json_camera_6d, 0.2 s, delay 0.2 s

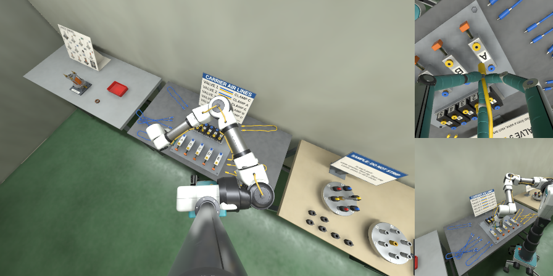R -227 -2 1035, 17 9 98, -4 -99 10, 2, tips 0 -11 198, 3 5 200, -5 1 200. Base. Head -2 69. Camera 1142, 0 -36 -93
{"arm": {"position": [-0.227, -0.002, 1.035], "rotation": [-0.985, 0.052, 0.165, -0.035, -0.994, 0.102], "gripper": 0.002, "thumb": [0.000, -0.011, 0.198], "index": [0.003, 0.005, 0.200], "middle": [-0.005, 0.001, 0.200]}, "base": [0.000, 0.000, 0.000], "head": [-0.037, 1.200]}

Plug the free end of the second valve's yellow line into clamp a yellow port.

{"arm": {"position": [-0.226, 0.012, 1.072], "rotation": [-0.985, 0.053, 0.162, -0.037, -0.994, 0.102], "gripper": 0.006, "thumb": [0.000, 0.001, 0.194], "index": [-0.012, -0.007, 0.191], "middle": [0.013, -0.007, 0.191]}, "base": [0.000, 0.000, 0.000], "head": [-0.037, 1.200]}
